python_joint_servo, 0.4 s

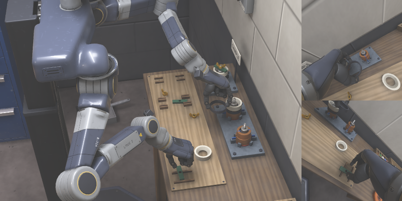R joints 104 62 -136 132 10 -55 53, 318 -231 54, 0 0 -100, 100 5 0, 14, tips 15 26 124, 15 67 126, 6 43 75, -10 40 66, -22 39 59. L joints 14 79 -97 97 41 -72 94, 487 -54 136, -1 -19 -98, -100 2 1, 36, tips 14 -11 124, 14 -80 125, 7 -45 62, -10 -43 56, -22 -42 51. Torso joints 607. Base. Camera 112 -1357 1299, 8 76 -64, 99 -14 -5
right.servo_j([1.820, 1.082, -2.372, 2.312, 0.166, -0.969, 0.919])
right.gripper.move(0.014)
right.move_thumb(0.015, 0.026, 0.124)
right.move_index(0.015, 0.067, 0.126)
right.move_middle(0.006, 0.043, 0.075)
right.move_ring(-0.010, 0.040, 0.066)
right.move_little(-0.022, 0.039, 0.059)
left.servo_j([0.247, 1.381, -1.700, 1.686, 0.719, -1.262, 1.648])
left.gripper.move(0.036)
left.move_thumb(0.014, -0.011, 0.124)
left.move_index(0.014, -0.080, 0.125)
left.move_middle(0.007, -0.045, 0.062)
left.move_ring(-0.010, -0.043, 0.056)
left.move_little(-0.022, -0.042, 0.051)
torso.move(0.607)
base.move(0.000, 0.000, 0.000)

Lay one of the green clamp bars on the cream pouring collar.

right.servo_j([1.834, 1.098, -2.406, 2.310, 0.124, -0.951, 0.962])
right.move_index(0.015, 0.067, 0.125)
right.move_middle(0.006, 0.044, 0.074)
right.move_little(-0.021, 0.039, 0.059)
left.servo_j([0.003, 1.351, -1.661, 1.245, 0.762, -1.107, 1.524])
left.gripper.move(0.021)
left.move_thumb(0.015, -0.027, 0.122)
left.move_index(0.016, -0.065, 0.123)
left.move_middle(0.007, -0.046, 0.062)
left.move_ring(-0.011, -0.043, 0.056)
left.move_little(-0.022, -0.042, 0.050)
